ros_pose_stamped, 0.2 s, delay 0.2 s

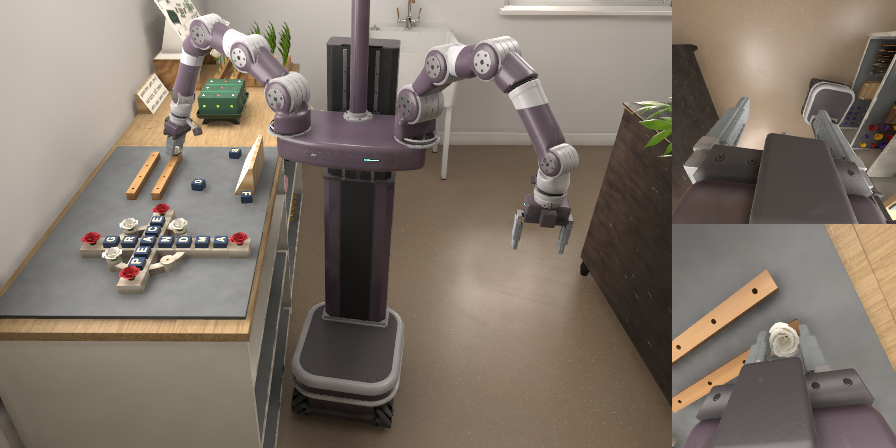R -126 -666 62, -7 -33 -94, -98 22 0, 42. L 397 502 161, 0 0 -100, 0 -100 0, 94. Base. Camera 1554 223 932, -82 -15 -55, -18 98 0
right_pose: {position: {x: -0.1256, y: -0.6655, z: 0.0621}, orientation: {x: 0.617, y: -0.769, z: 0.108, w: 0.131}}
right_gripper: {position: 0.0420}
left_pose: {position: {x: 0.3971, y: 0.5024, z: 0.1606}, orientation: {x: 1.000, y: 0.000, z: -0.001, w: 0.000}}
left_gripper: {position: 0.0940}
base: {forward: 0.0000, left: 0.0000, turn_left: 0.000}

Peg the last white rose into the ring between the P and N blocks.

right_pose: {position: {x: -0.1253, y: -0.6648, z: 0.0738}, orientation: {x: 0.616, y: -0.769, z: 0.107, w: 0.130}}
right_gripper: {position: 0.0385}
left_pose: {position: {x: 0.3971, y: 0.5022, z: 0.1607}, orientation: {x: 1.000, y: 0.000, z: 0.000, w: 0.000}}
